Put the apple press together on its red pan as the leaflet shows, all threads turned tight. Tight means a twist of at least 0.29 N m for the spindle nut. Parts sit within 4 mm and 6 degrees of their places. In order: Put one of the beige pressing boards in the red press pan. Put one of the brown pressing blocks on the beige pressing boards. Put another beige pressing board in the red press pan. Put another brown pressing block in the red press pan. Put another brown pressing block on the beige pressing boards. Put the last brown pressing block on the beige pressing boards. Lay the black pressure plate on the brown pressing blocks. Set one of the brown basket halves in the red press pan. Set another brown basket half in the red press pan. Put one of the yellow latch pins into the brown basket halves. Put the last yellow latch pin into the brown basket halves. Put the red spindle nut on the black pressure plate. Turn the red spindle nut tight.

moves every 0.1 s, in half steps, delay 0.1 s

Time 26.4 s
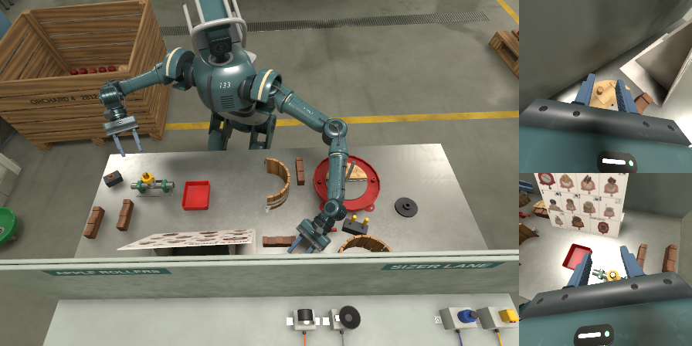C557 R366714407526562426409490459052e323718507 L518757323434554448437499578038e558711424

R426568464499518494500 L511522502498514499500
R426568466498518496500 L506514502500508500500
R426568466499520497500 L503508502
R426568466499520497500
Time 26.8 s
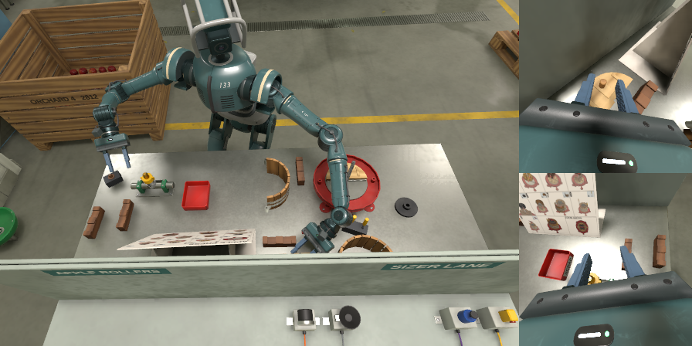C557 R350729399519560422404494472052e323724510 L520761323430554453444500583038e556713422

R428568465498518496500
R425568465498518496500
R425568465498518496500
R428568465498518496500
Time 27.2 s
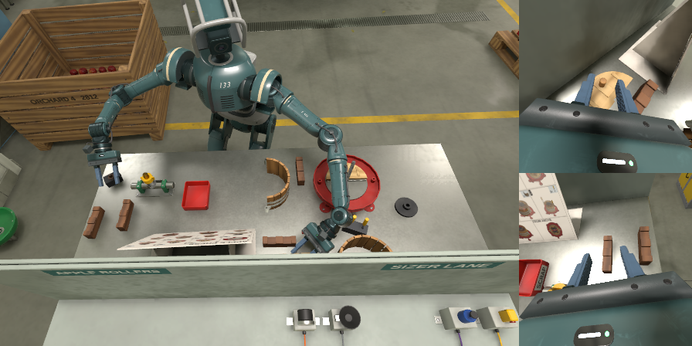C557 R333744392510559420401496485052e325729508 L520761323430554453444500583038e556713422

R431564467498518496500
R436560470498518496500
R447550475499514497500
R458538480498510499500
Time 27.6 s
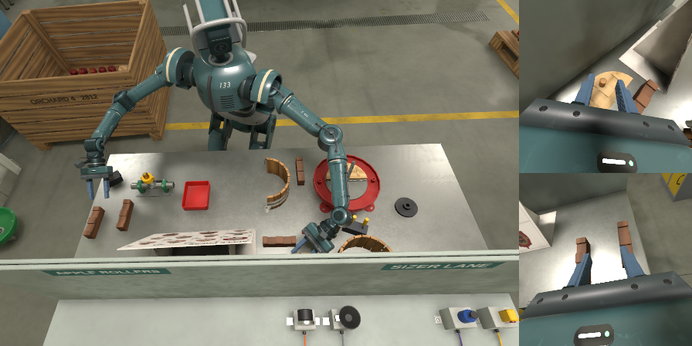C557 R319758385501558419400499498052e329734503 L520761323430555453444500583038e556713422

R471524486498508499500
R481516492
R491506496500502500500
hold
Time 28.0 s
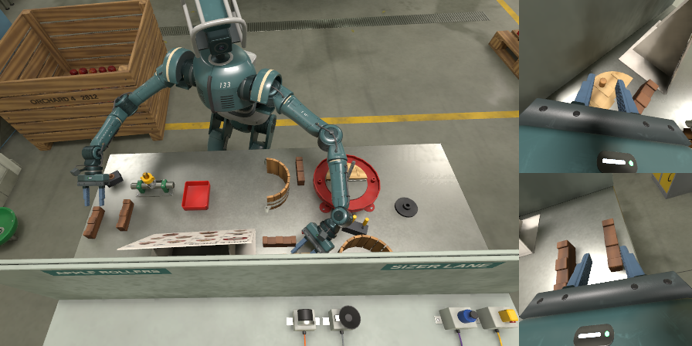C557 R313763382498558418400500502052e330735501 L520761323430555453444500583038e556713422

hold
hold
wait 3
R491512492500502500500 L490518493e489518491
R483526482 L483536486e477532485
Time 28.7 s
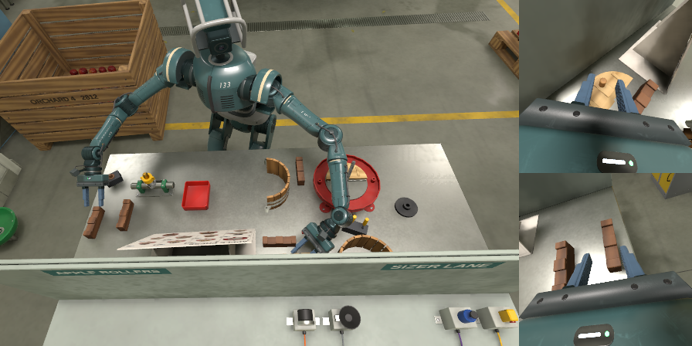C557 R312763382498557418400500503052e330735500 L520761323430554453444500583038e555714422

R487538472 L476550482e468538479
R495542471 L476552482e464542479
R499540476 L478546486e465540480
R500532478 L483536489e470532488
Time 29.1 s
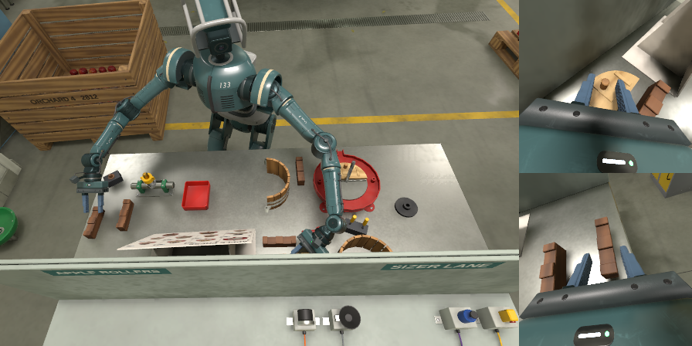C557 R310771377497558418400500504052e335737492 L515772320430555454444500583038e547723417

R499518487 L490520493e481516492
hold
hold
R500500500499500502460 L500498500500500500462
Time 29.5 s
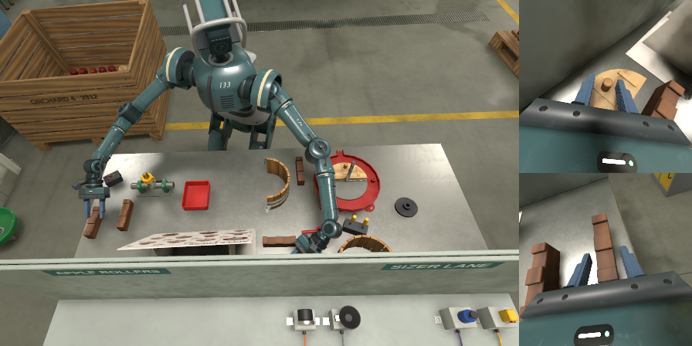C557 R310774374497557418400500504052e336738490 L513775319430555453444500583038e545725416

R500502500500500500460
R500502500500500500460
R500498500500500500460
R502500501500500500467
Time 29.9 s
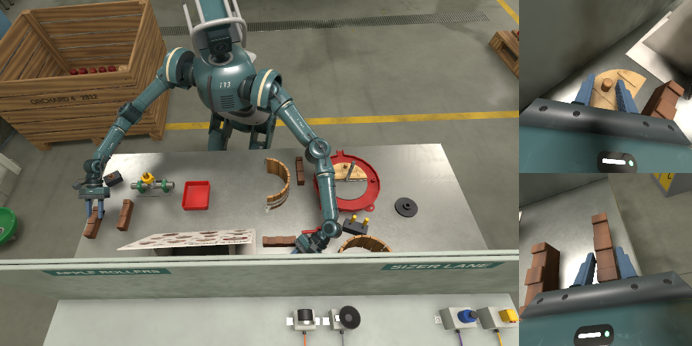C557 R310774374497557418400500504030e336738490 L513775318430555453444500583038e545725416

hold
R500500500
hold
hold
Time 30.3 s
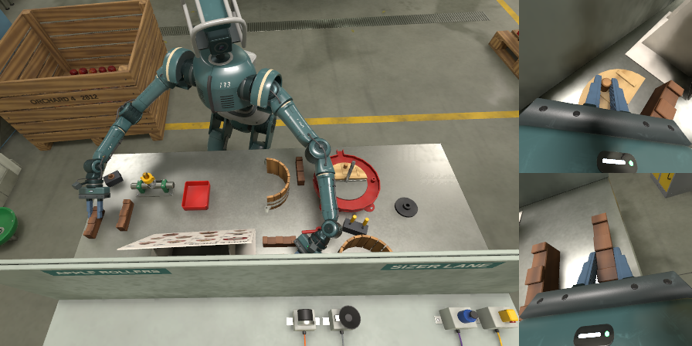C557 R310774374497557418400500504030e336738490 L513775318430555453444500583015e545725416

hold
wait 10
R502478501 L501478503
R507456500 L504454505
R523446498 L510436514
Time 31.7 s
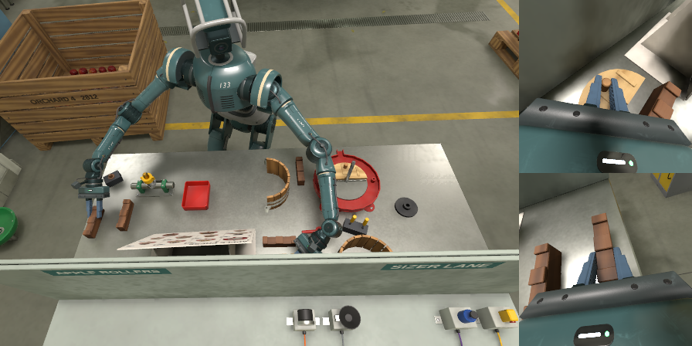C557 R311770374497557418400500504030e335736491 L513771319431555453444500583015e548722418

R543452497 L516434523
R563454495 L524428532500502500500
R577454495500498500500 L530420541
R585452494 L533414548
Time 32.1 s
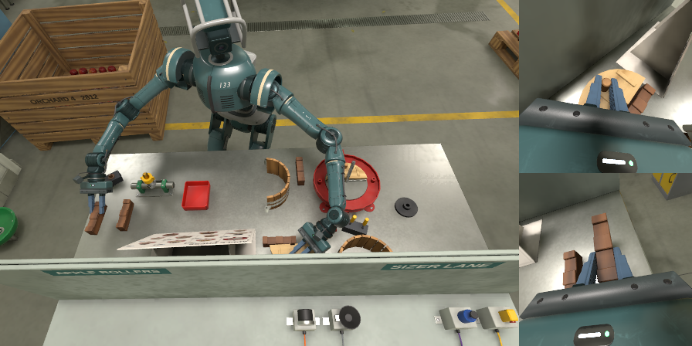C557 R323760373497557418400500503030e333735493 L518755325430555454445500583015e559714426

R590452494500498500500 L535412549
R593452494498496499500 L537410550
R593454494 L537410550
R588454493500498500500 L535410552
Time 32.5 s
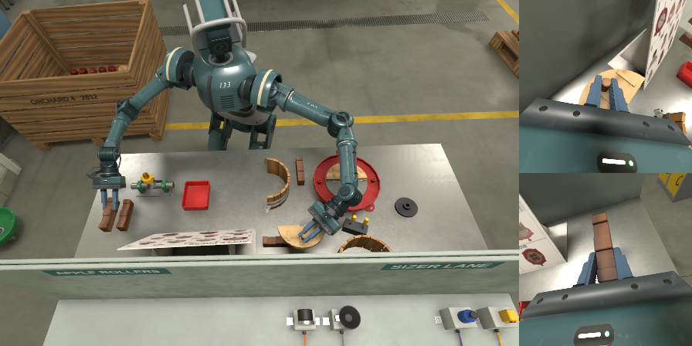C557 R343750372498557418400500502030e334734490 L526736336430554454445500583015e568705437

R581456493500498500500 L537410550
R563466495 L535414549501500498500
R545478496 L535418549
R523488498500498500500 L542428553500502500500e517488540
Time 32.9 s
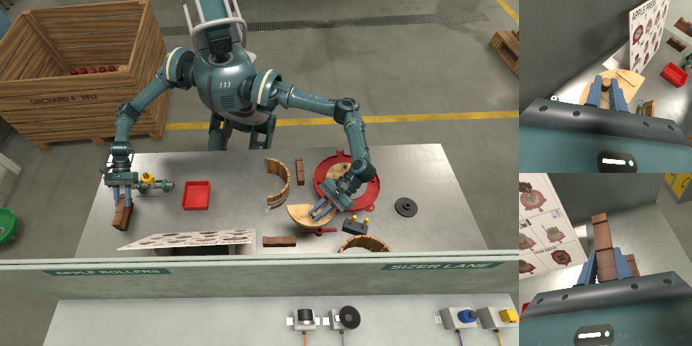C557 R357742371499557418400500501030e337733485 L534717347431555454444500583015e573699447

R507496500 L550442559
L560464565
L566482571
L572494573
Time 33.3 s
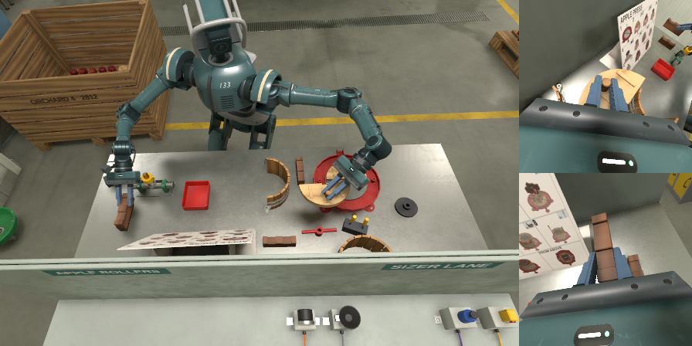C557 R358742371500557418400500500030e337733484 L546708361430555454445500583015e577696459

L573498574500502500500
L573500574
L573504574
R500498500 L569520566e504508545
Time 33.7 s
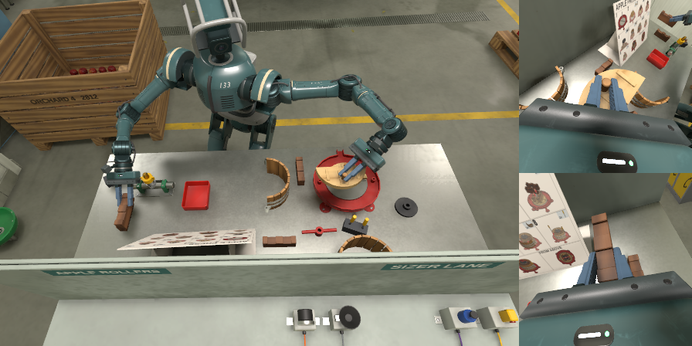C557 R358742371500557418400500500030e337733484 L562708377430554454445500584015e578693473

L563540553e505526529
L550566533e503530517
L537586517e503524507
Re497494501 L527598506e503534499
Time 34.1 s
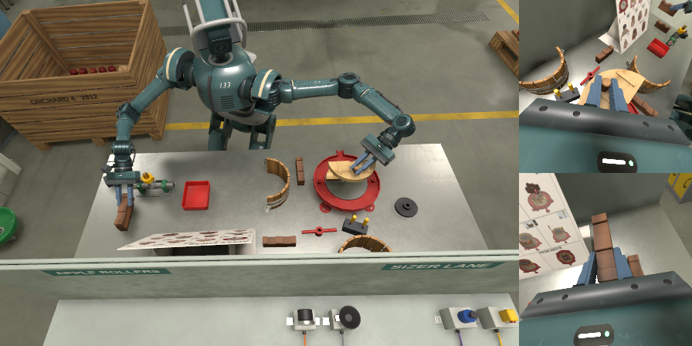C557 R358742371500557418400500500030e337733484 L574721385429554455446500584015e579699478

Re496492502 L525600502e500540493
L522594500500502500500
L519584500e498530484
L515568503e498532489
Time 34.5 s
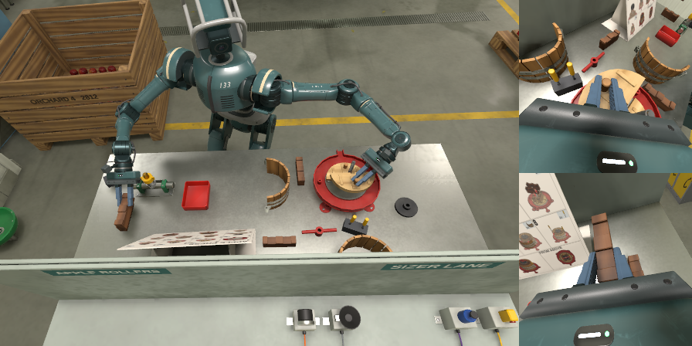C557 R358742371500557418400500500030e337732484 L579742386429555455447500585015e579707475

L510554507e499524494
L508536510
L504520512
L502510508
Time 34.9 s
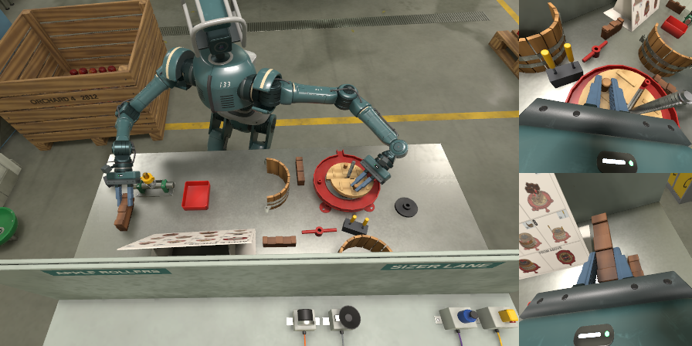C557 R358742371500557418400500500030e337732484 L580751388429555455446500584015e579710475

hold
hold
hold
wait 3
L493516507e500516507
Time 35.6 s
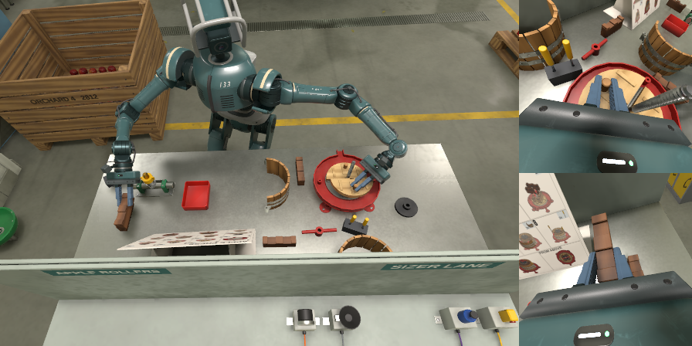C557 R358742371500557418400500500030e337732484 L580751388429555455447500584015e579710475

L487534513e497528519
L487532513499500502500
L492522509
hold
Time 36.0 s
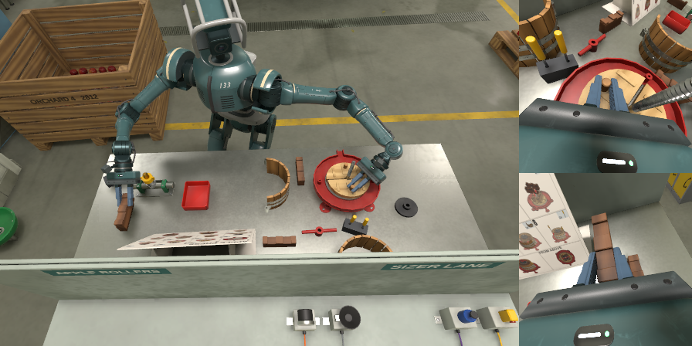C557 R358742371500557418400500500030e337732484 L578757390429554455447500585015e578715478

L499504502
L500500500
hold
hold
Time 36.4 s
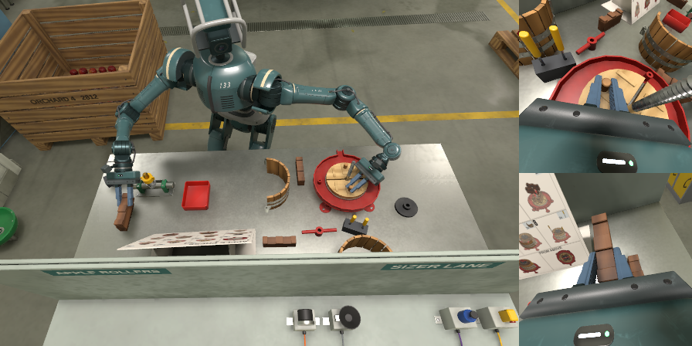C557 R358742371500557418400500500030e337732484 L578758390429554455447500585015e578715479

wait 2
L501500503
L502500504502502501500
L501504503
L500508500
L500506500
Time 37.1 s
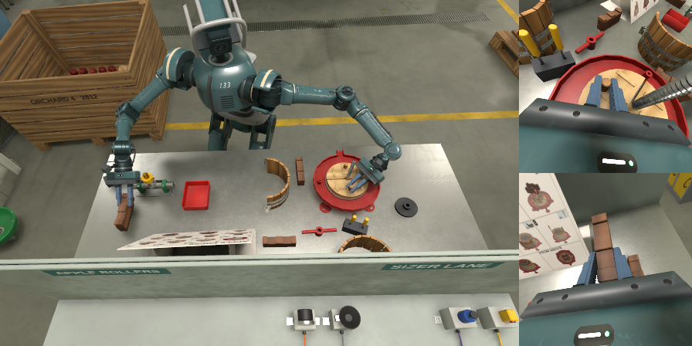C557 R358742371500557418400500500030e337732484 L578759391428555456447499585015e578715478

hold
hold
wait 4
L500500500500500500517
hold
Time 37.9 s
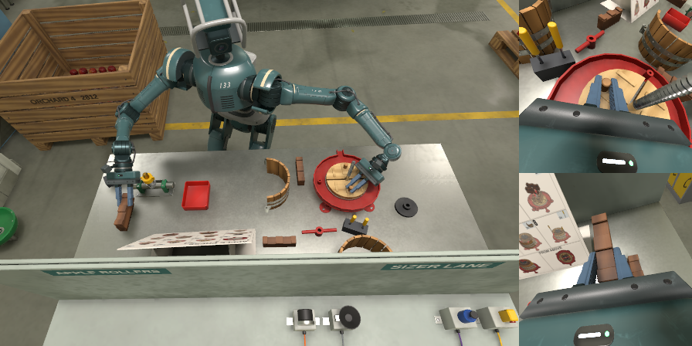C557 R358742371500557418400500500030e337732484 L578759391429554456447499585017e578715478

hold
hold
hold
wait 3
L508478505
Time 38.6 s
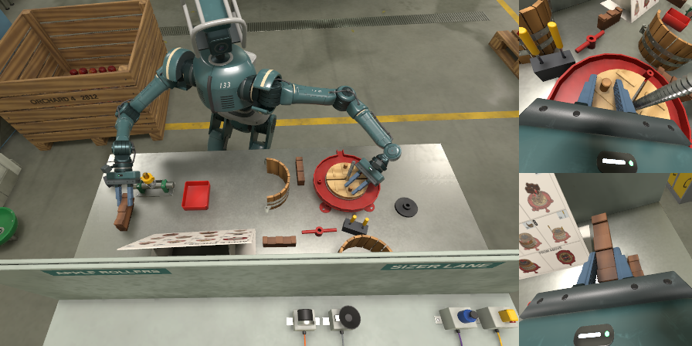C557 R358742371500557418400500500030e337732484 L578759391428554456447499585032e578715478

L517456511
L520450513
L517454506500500500520
L509462489
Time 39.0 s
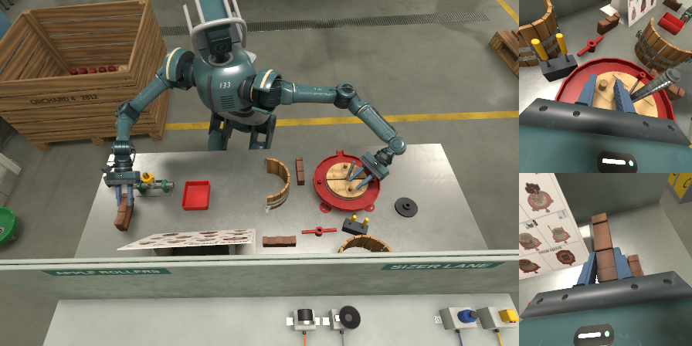C557 R358742371500557418400500500030e337732484 L582749393429554456447499585035e579712479

L499468476500502500500
R500500500 L484466473500504500500
L471458471500508500500
L456446469498512499500
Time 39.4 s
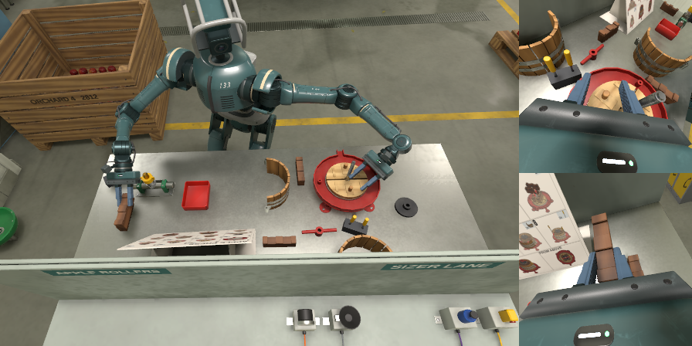C557 R358742371500557418400500500030e337732484 L579741387427555459450499587052e579709474

L446436462499514497500
L437438457501514498500
L432448454501516498500
L426466449500518500500
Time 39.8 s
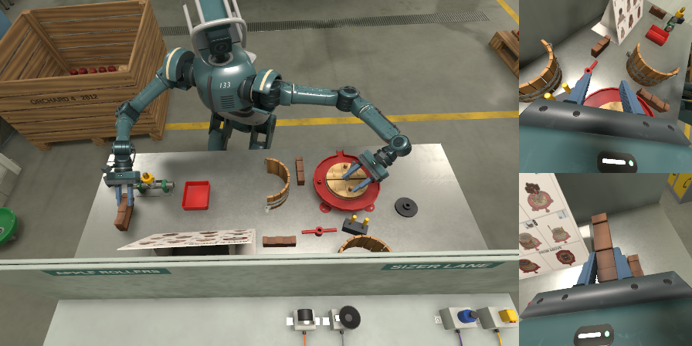C557 R358742371500557418400500500030e337732484 L565729378424556467460500592052e578706465

L421482446500520500500
L418492442500520500500
L415498440500522500500
L415504440498522499500
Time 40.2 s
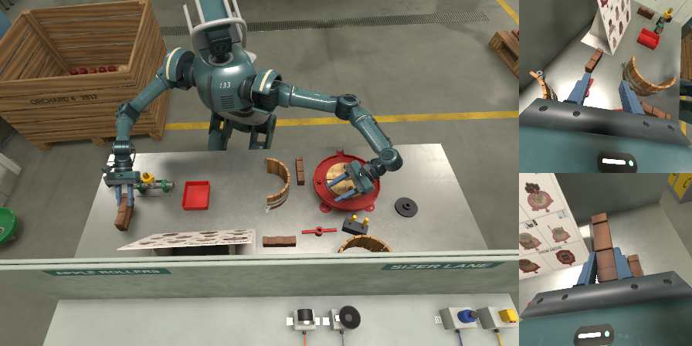C557 R358742371500557418400500500030e337732484 L547726365420556480475499597052e574704449

L420514443498518499500
L429534451500516500500
L437554457500514500500
L449576462500512500500
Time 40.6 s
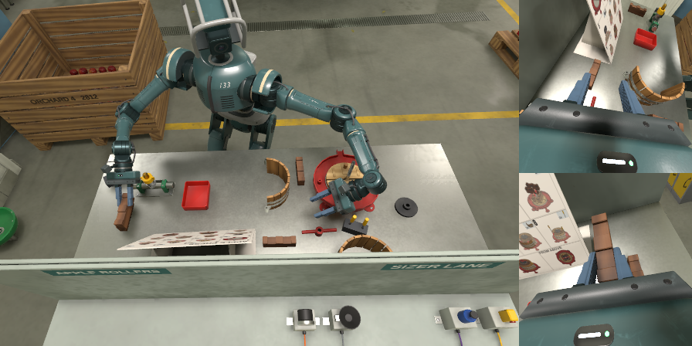C557 R358742371500557418400500500030e337732484 L531733354418556490488500599052e566703434

L457588467500512500500
L460590469498510499500e459516449
L463584473499508497500e456524450
L469570478499506497500e460534459
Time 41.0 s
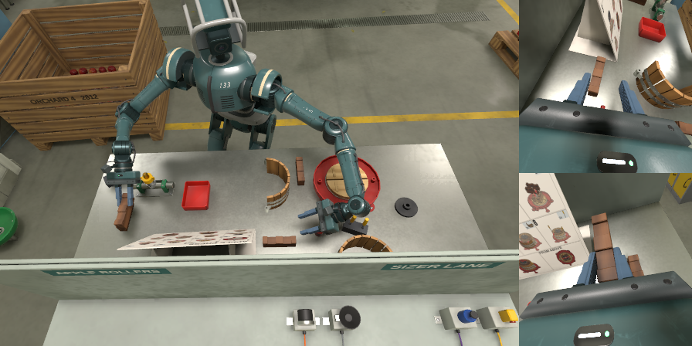C557 R358742371500557418400500500030e337732484 L522752348418557497496500600052e557707423

L476560482500506500500e458540465
L484540487e469528478
L488524492500502500500e482518488
L495510497
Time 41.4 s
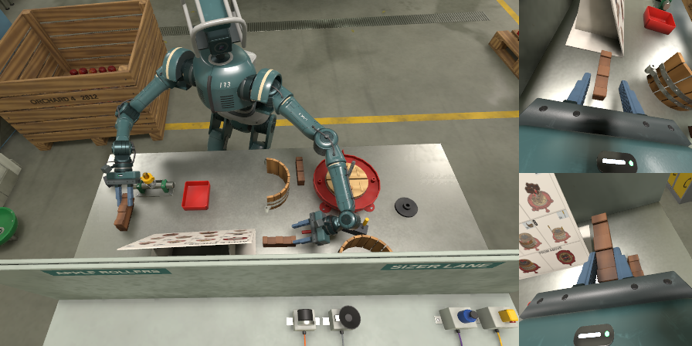C557 R358742371500557418400500500030e337732484 L518762345418557500500500600052e550714417

hold
hold
hold
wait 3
L491518499
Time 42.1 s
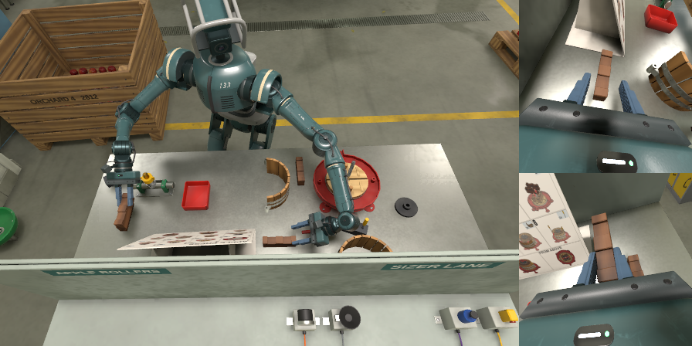C557 R358742371500557418400500500030e337732484 L518762345418557500500500600052e550714417

L481536497
L473546497e487530498
L472548499e486536500
L477544499e486530500
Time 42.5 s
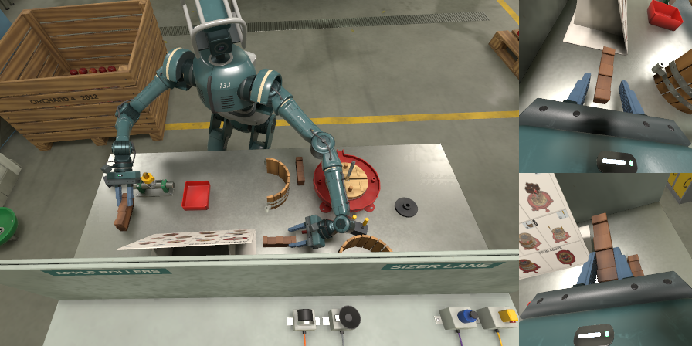C557 R358742371500557418400500500030e337732484 L514770345418557500500500600052e547720416

L482536498500498500500e488524500
L489520498e493516500
L496506499
hold
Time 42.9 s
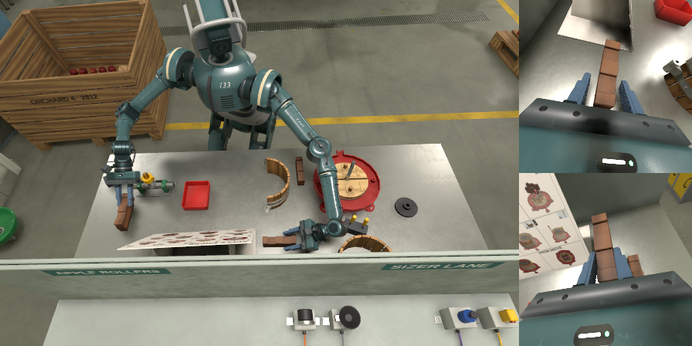C557 R358742371500557418400500500030e337732484 L510776344418557499499500600052e546723416

L502498501500500500460
L500500500500500500460
L500500500500500500460
L500500500500500500463
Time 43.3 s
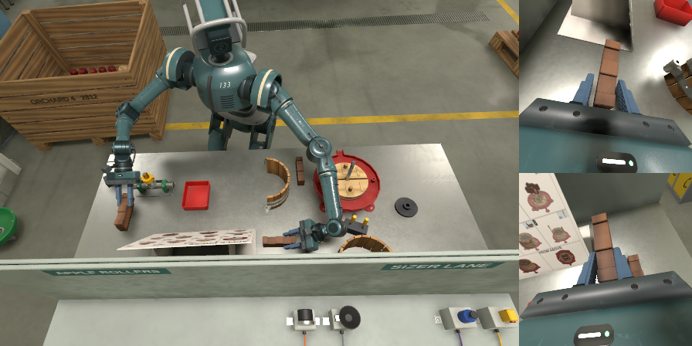C557 R358742371500557418400500500030e337732484 L510776344418557499499500600032e546723416

hold
hold
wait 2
L499476502
L498450503
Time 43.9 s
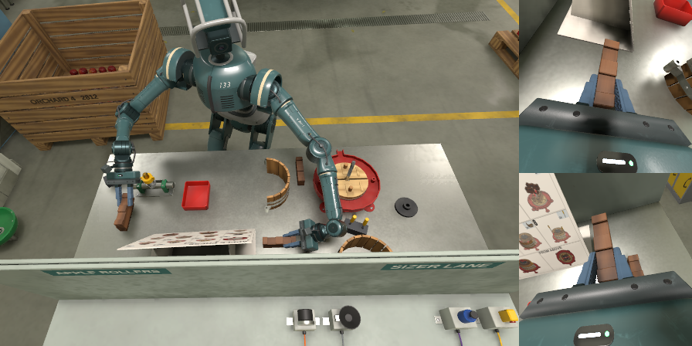C557 R358742371500557418400500500030e337732484 L510776345418557499499500600030e547722417

L496434509
L491430518500502500500
L486422525
L482416531500500500500
